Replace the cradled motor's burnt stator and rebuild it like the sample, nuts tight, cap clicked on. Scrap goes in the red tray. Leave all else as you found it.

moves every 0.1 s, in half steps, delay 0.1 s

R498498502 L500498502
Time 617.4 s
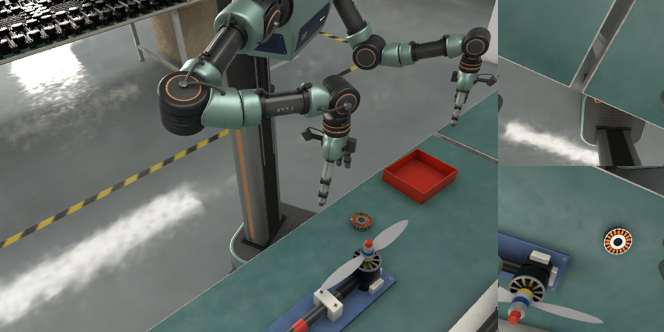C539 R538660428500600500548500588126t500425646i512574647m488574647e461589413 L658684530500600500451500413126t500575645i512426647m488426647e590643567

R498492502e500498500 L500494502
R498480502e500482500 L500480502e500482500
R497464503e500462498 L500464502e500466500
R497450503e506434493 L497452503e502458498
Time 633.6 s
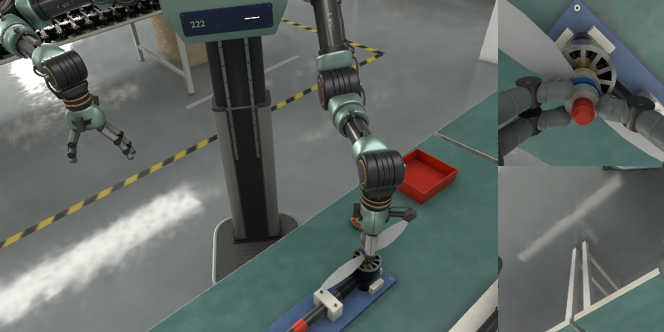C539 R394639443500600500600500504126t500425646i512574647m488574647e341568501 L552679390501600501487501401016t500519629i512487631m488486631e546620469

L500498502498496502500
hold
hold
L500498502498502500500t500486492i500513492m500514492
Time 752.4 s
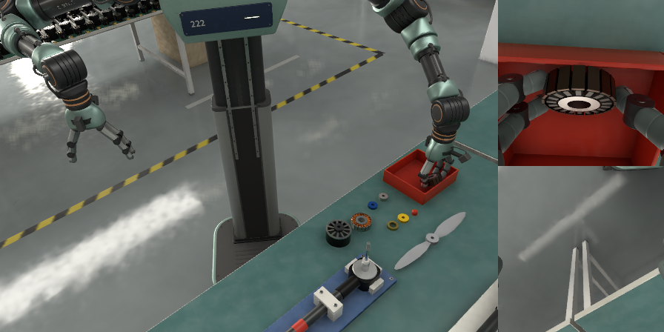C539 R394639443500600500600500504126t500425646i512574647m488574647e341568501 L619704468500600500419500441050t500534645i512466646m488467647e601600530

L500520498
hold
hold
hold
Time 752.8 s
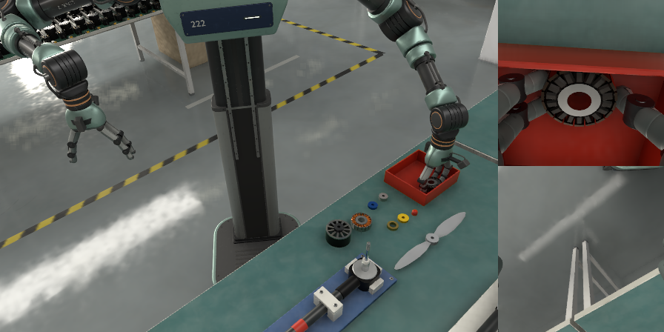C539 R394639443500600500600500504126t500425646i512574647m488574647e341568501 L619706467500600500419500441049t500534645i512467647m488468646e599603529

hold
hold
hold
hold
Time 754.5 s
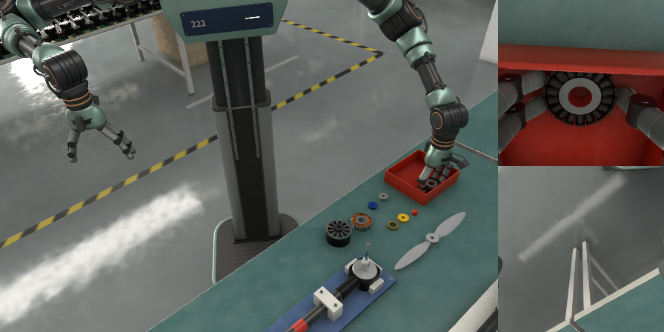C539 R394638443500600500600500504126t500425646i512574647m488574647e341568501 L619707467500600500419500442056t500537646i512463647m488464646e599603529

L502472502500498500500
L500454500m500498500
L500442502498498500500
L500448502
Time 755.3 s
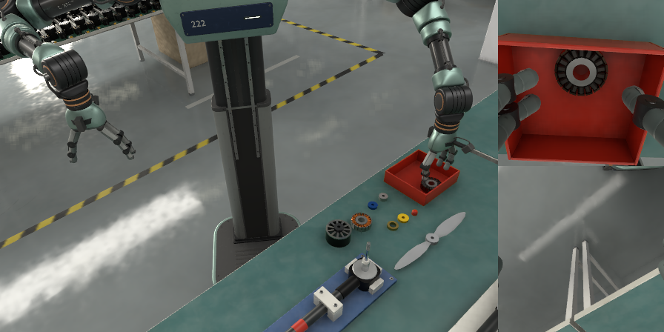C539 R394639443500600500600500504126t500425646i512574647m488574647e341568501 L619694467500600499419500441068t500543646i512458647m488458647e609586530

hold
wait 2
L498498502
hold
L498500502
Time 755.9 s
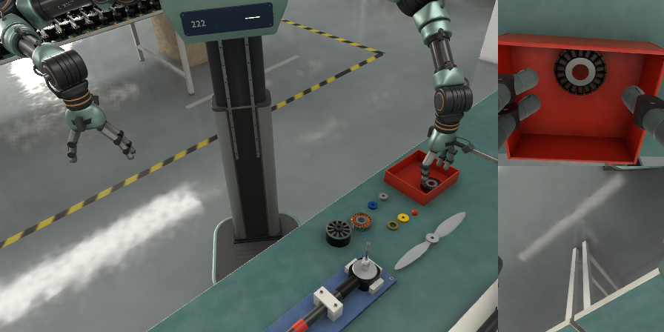C539 R394638443500600500600500504126t500425646i512574647m488574647e341568501 L619693467500600499419500441068t500543646i512458647m488458647e609586530

hold
hold
L500496502500502500500
L492488498500516500500
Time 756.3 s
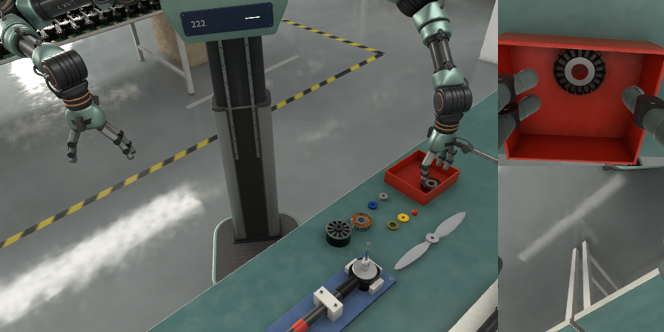C539 R394638443500600500600500504126t500425646i512574647m488574647e341568501 L619694467500600500419500441068t500543646i512458647m488458647e609586530

L481482492500532500500
L458480479500546500500
L434480465500556500500
L417486456500558500500
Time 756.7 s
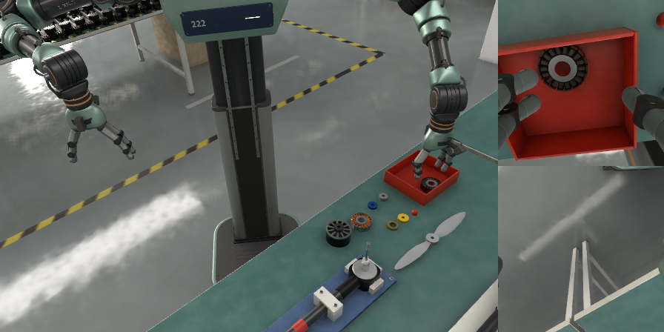C539 R394638443500600500600500504126t500425646i512574647m488574647e341568501 L612690464500600500407500464068t500543646i512458647m488458647e610585529

L410494452500556500500
L406500451500558500500
L406504451500558500500
L406508451500558500500
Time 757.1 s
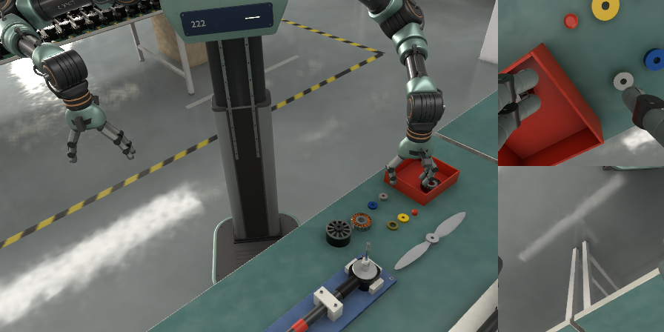C539 R394638443500600500600500504126t500425646i512574647m488574647e341568501 L594690454500600500400500506068t500543646i512458647m488458647e599602529

L408510452500556500500
L408514452500556500500
L408518452500558500500
L416524455500560500500
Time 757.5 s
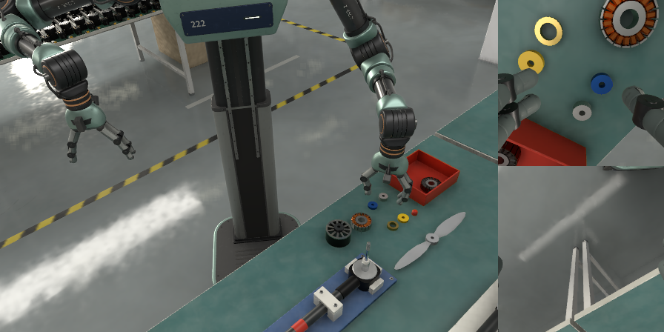C539 R394639443500600500600500504126t500425646i512574647m488574647e341568501 L572693442500600500413500550068t500543646i512458647m488458647e572625521

L426528462500558500500
L448528475500552500500
L474524488500542500500
L493514496498524500500
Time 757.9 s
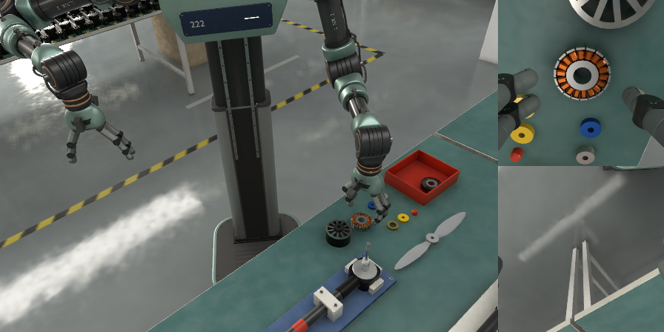C539 R394639443500600500600500504126t500425646i512574647m488574647e341568501 L560698436500600500435500576068t500543646i512458647m488458647e558630515

L500504502
hold
hold
hold
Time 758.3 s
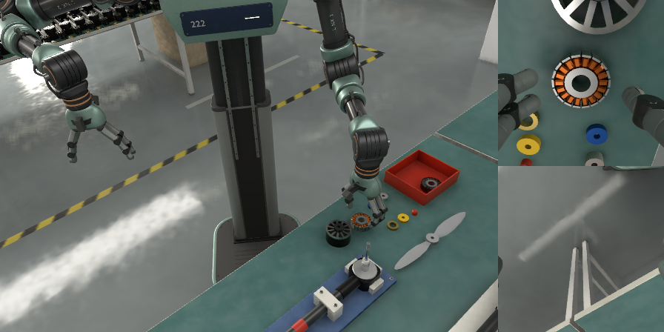C539 R394639443500600500600500504126t500425646i512574647m488574647e341568501 L560699436500600500440501580068t500543646i512458647m488458647e556631515

L502506502
L501516504
L503528507
L503534507
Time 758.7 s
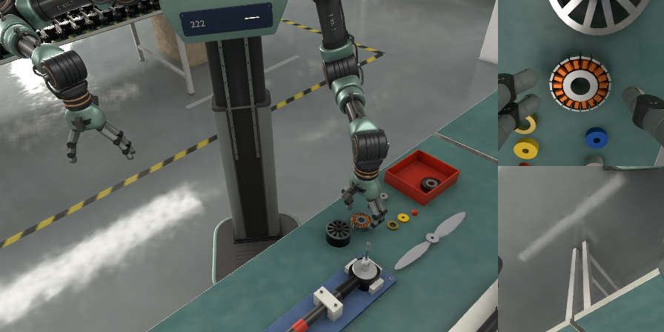C539 R394639443500600500600500504126t500425646i512574647m488574647e341568501 L560703436500600500440500580068t500543646i512458647m488458647e556631515

L501532504500504502500
L502522502500506500500t500496500i500504500m500504500
L502510502500502500500t500495500m500505500
Lt500495500i500505500
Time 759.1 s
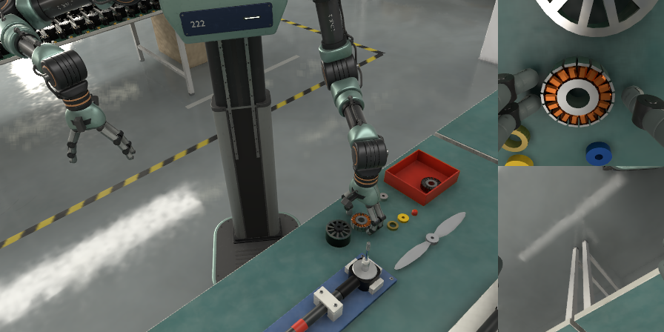C539 R394639443500600500600500504126t500425646i512574647m488574647e341568501 L560708436500600500442500582065t500542646i512459647m488460647e555631514

L502500502500498500500t500495500i500505500m500505500
Lt500495500i500505500m500505500
L502500502500498500500t500495500i500505500m500505500
Lt500495500i500505500m500505500
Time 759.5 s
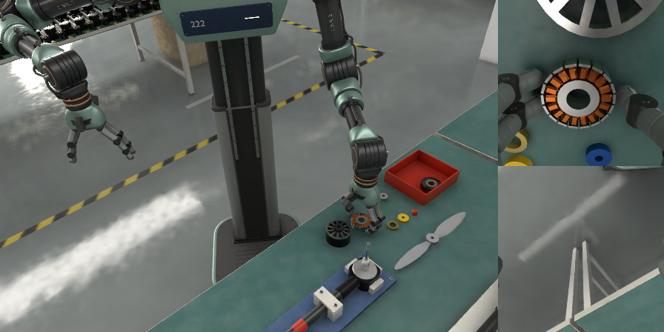C539 R394639443500600500600500504126t500425646i512574647m488574647e341568501 L560708436500600500441500581055t500536646i512462647m488465647e555631514

Lt500499500i500505500m500500499
Li500505500
Li500506500
Li500506499
L500496502i500501499
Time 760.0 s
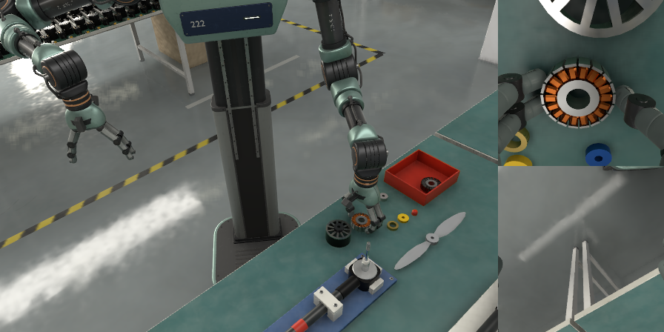C539 R394639443500600500600500504126t500425646i512574647m488574647e341568501 L560708436500600500441500581053t500535646i512465647m488464646e555631514

L500486502t500494499i500504499m500504500
L500468498t500488497i500507498m500508499
L499442487t500485496i500510498m500510499
L495420474i500511498
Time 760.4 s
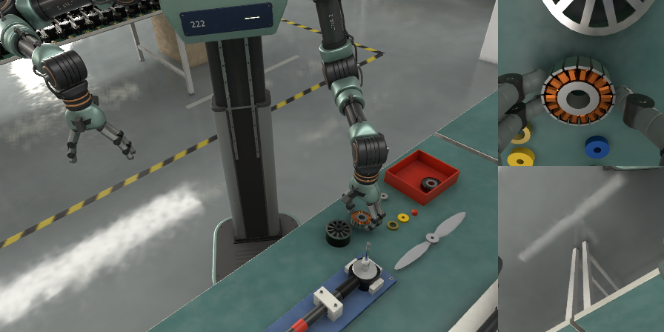C539 R394639443500600500600500504126t500425646i512574647m488574647e341568501 L560704436500600500441500581050t500533645i512466647m488466646e555631514

L493410458t500486497i500512498m500511498
L490412443t500487497
L488418432
L485422425
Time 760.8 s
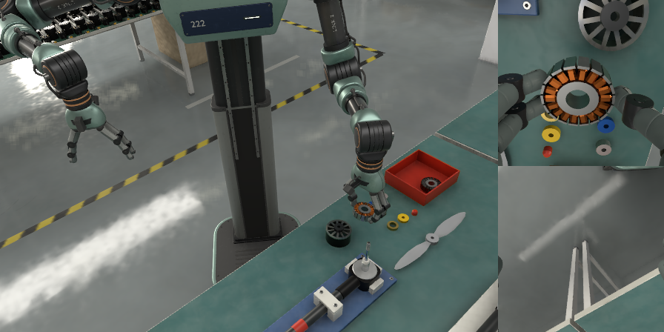C539 R394639443500600500600500504126t500425646i512574647m488574647e341568501 L558686426500600500441500581050t500533645i512466647m488466646e556631508

L486428421
L485432417
L486440415
L482446410
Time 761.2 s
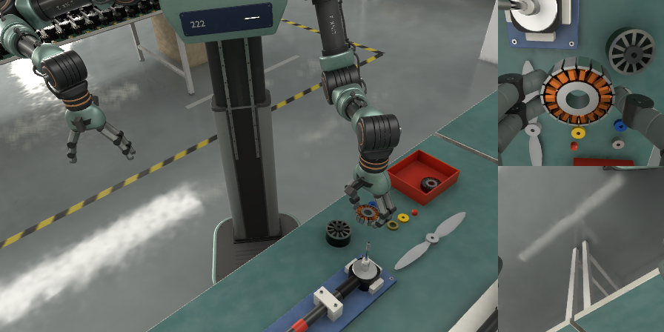C539 R394639443500600500600500504126t500425646i512574647m488574647e341568501 L555672409500600500441500581050t500533645i512466647m488466646e552629490

L485462417
L486482430
L492508453
L495530474
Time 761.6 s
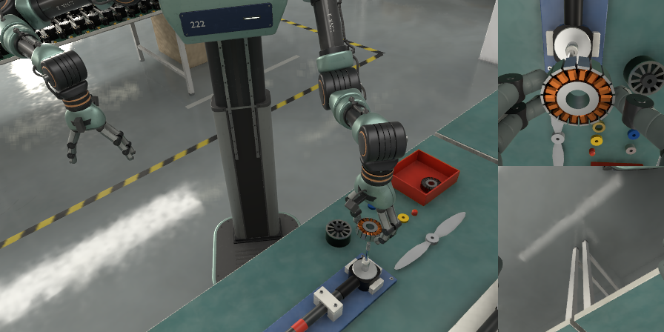C539 R394639443500600500600500504126t500425646i512574647m488574647e341568501 L551666392500600500441500581050t500533645i512466647m488466646e547622472

L501548494
L502554500
L501552504
L502542502
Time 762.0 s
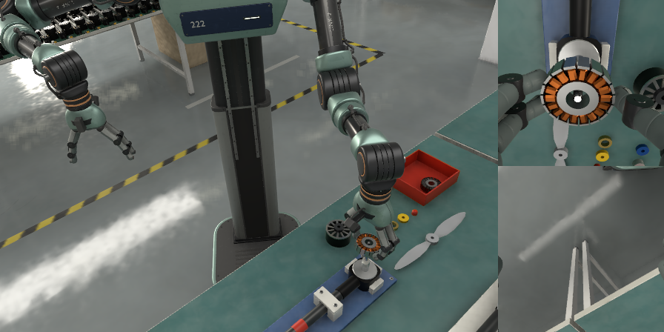C539 R394639443500600500600500504126t500425646i512574647m488574647e341568501 L551676390500600500441500581050t500533645i512466647m488466646e546620469

L502532502
L502526502
L500520502
L500514502
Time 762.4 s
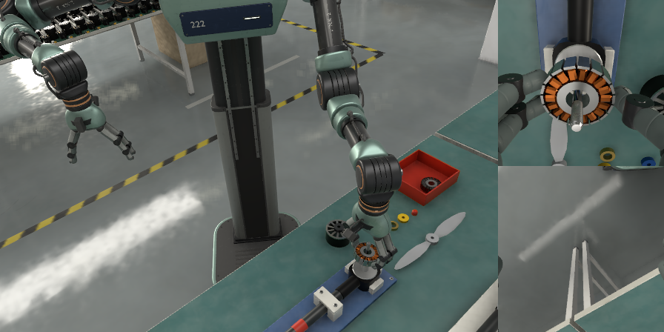C539 R394639443500600500600500504126t500425646i512574647m488574647e341568501 L551683390500600500441500581050t500533645i512466647m488466646e545621470

hold
L502500502
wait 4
L503496503
hold
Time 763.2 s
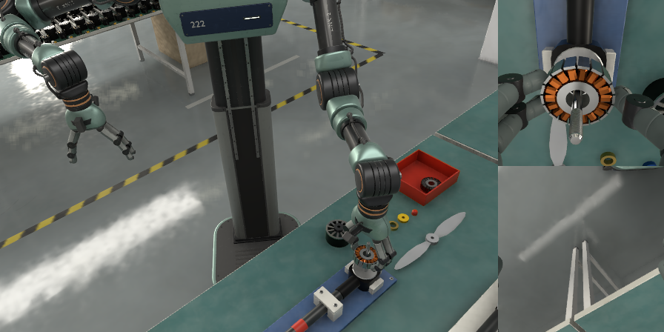C539 R394639443500600500600500504126t500425646i512574647m488574647e341568501 L551685390500600500441500581050t500533645i512466647m488466646e545620469

hold
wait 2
L500498502
L500502502
L500506500
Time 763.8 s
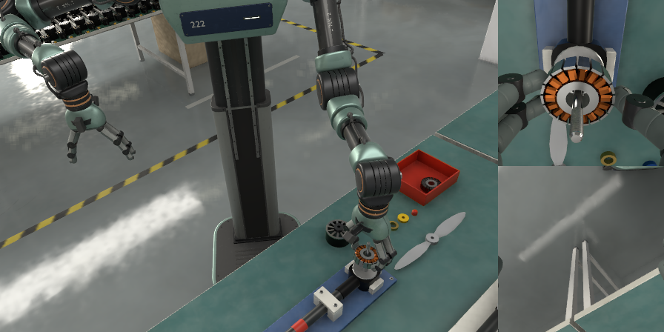C539 R394639443500600500600500504126t500425646i512574647m488574647e341568501 L551685390500600500441500581050t500533645i512466647m488466646e545620469

L502506500
L502506502
L502508502
L501508504
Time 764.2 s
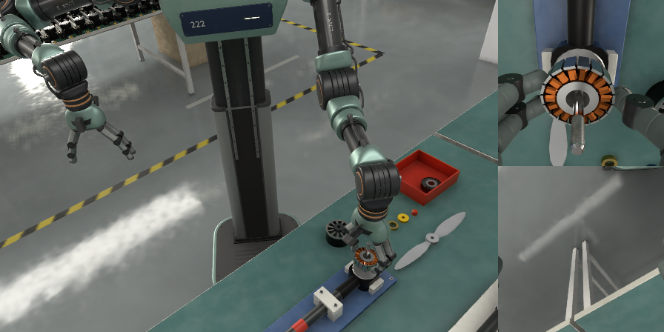C539 R394639443500600500600500504126t500425646i512574647m488574647e341568501 L551687390500600500441500581050t500533645i512466647m488466646e545620469

L502508502
L502510502
L500510502
L500506502
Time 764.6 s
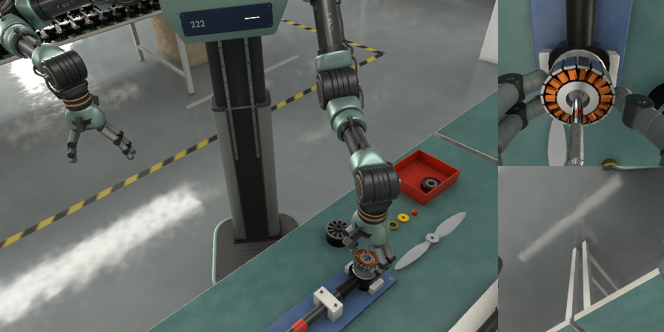C539 R394639443500600500600500504126t500425646i512574647m488574647e341568501 L551689390500600500441500581050t500533645i512466647m488466646e545620469

L500506502
L500508502
L500508502
L500508502
